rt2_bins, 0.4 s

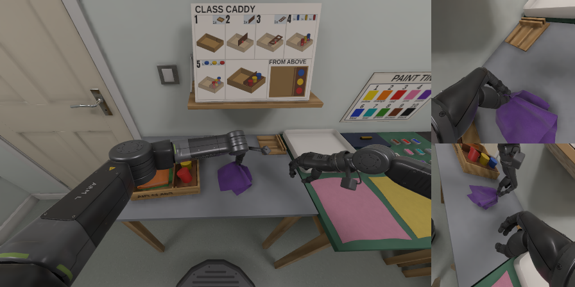R 413 -320 122, 3 3 -100, 70 71 5, 25, tips 15 27 125, 24 66 125, 6 67 125, -10 40 66, -21 39 60. L 538 -110 67, -5 1 -100, -97 25 5, 0, tips 14 -36 126, 25 -48 125, 6 -51 125, -10 -43 56, -22 -41 51. Base. Head 0 42. Camera 94 -3 611, 72 0 -70, 0 -100 0

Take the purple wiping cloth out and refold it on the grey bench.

0 128 128 128 128 128 128 190 128 128 128 128 128 128 128 128 128 128 128 128 128 128 128 152 126 110 127 122 128 255 128 128 128 128 128 128 128 128 128 128 128 128 128 128 128 128 128 128 128 128
